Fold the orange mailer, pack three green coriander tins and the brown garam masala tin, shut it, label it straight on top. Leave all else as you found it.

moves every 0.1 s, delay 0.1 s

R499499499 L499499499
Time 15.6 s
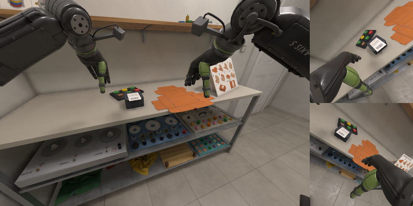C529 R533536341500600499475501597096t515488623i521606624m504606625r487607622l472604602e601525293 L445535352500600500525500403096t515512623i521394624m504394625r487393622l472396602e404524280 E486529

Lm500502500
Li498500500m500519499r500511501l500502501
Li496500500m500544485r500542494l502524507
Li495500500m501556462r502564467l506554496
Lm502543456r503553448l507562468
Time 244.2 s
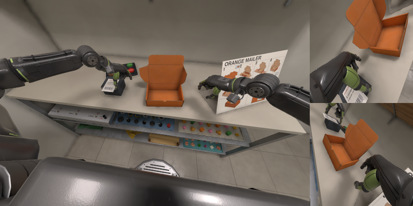C554 R559604341486597521445475580029t515516624i515577625m506543574r490541566l478539559e626561252 L449606366500600500435500424066t515506624i519399625m505450601r490459566l479461560e381546294 E508554

Lm501458514
Li502497499m501477501
hold
hold
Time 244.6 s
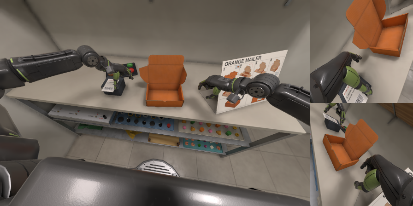C554 R559604341486597521445475580029t515516624i515577625m506543574r490541566l478539559e626561252 L449606366500600500435500424096t515512623i524395624m506397626r490459566l479461560e381546294 E508554

hold
R500499499 L500499499500499500500
L500499498 B500501499
R501499500 B500502498
R501499500500499500500 L500499498 B500503497
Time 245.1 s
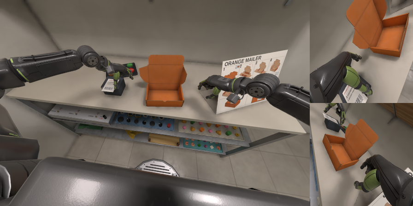C554 R559604341486597521445475580029t515516624i515577625m506543574r490541566l478539559e626561252 L449606365500600499436500423096t515512623i524395624m506394625r490459566l479461560e381546294 E508554

R500499500 L500499498501499500500 B500504497
R501499500 L500499497 B500505496
R501499501500499500500 L500499496500499500500 B500506495
R502499501 L500499496 B500507494
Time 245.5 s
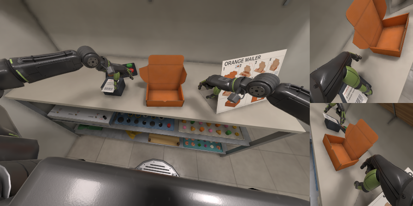C554 R560604342486597521444475579029t515516624i515577625m506543574r490541566l478539559e626561252 L449606365500600500436500423096t515512623i524395624m506394625r490459566l479461560e380546294 E508554

R502498501500499500500 L501499496500499500500 B500508493
R502498501500498500500 L501499496500498500500 B500508493
R502499501 L501499495500498500500 B500509492
R503499502500498500500 L501499494500498500500 B500510491
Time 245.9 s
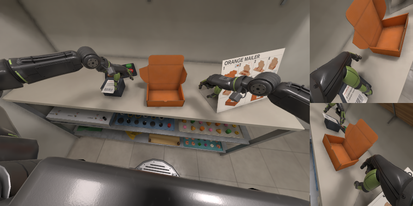C554 R561603342485597521443475578029t515516624i515577625m506543574r490541566l478539559e626561252 L450606364500600500438500422096t515512623i524395624m506394625r490459566l479461560e380546294 E508554

R503499502 L501499494500498500500 B500511490
R502499502501498500500 L501499495500498500500 B500511490
R503499502501498500500 L502499494500498500500 B500512490
R504499503500498500500 L503499494500498500500 B500513489
